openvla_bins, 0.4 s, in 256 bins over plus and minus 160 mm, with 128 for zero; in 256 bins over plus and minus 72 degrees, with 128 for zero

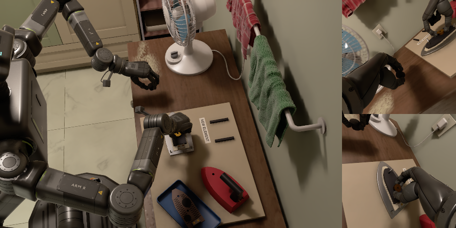R 24 71 1533, 6 57 82, 65 -65 40, 20, tips 15 29 124, 24 64 125, 6 65 125, -10 41 61, -22 40 55. L -82 -111 1644, 43 53 73, -90 22 37, 20, tips 15 -29 124, 23 -62 126, 6 -65 126, -10 -41 64, -21 -39 58. Camera 1343, -6 -58 -82

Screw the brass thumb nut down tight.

128 129 129 133 171 189 15 128 128 128 128 128 128 128 128 128 128 128 128 128 128 128 128 128 128 128 128 128 44 128 128 128 128 128 128 128 128 128 128 128 128 128 128 128
